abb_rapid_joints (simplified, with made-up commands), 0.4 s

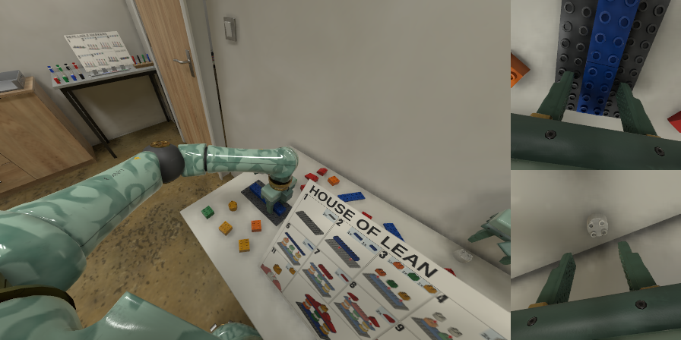R joints 110 70 -119 92 -123 75 -134, 521 -491 850, 18 -16 -97, 66 75 0, 52. L joints 81 19 -89 84 102 -99 -23, 514 65 785, 1 0 -100, 87 -49 1, 52. Torso joints 265. Base. Camera 174 26 1302, 66 23 -71, 32 -95 0
T_ROB_R: MoveAbsJ [110.0,69.7,-118.9,91.9,-122.5,75.3,-133.6], v10, fine, tool0;
T_ROB_R: g_MoveTo 51.6;
T_ROB_L: MoveAbsJ [80.6,18.9,-88.9,84.3,101.6,-99.4,-22.6], v10, fine, tool0;
T_ROB_L: g_MoveTo 51.6;
Set_torso [265.1];
Set_base [0.0,0.0,0.0];

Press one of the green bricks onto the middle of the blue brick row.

T_ROB_R: MoveAbsJ [110.0,69.7,-118.9,91.9,-122.6,75.3,-133.5], v10, fine, tool0;
T_ROB_L: MoveAbsJ [82.2,20.8,-88.7,87.4,103.7,-100.9,-21.0], v40, fine, tool0;
Set_base [-0.1,0.1,0.0];
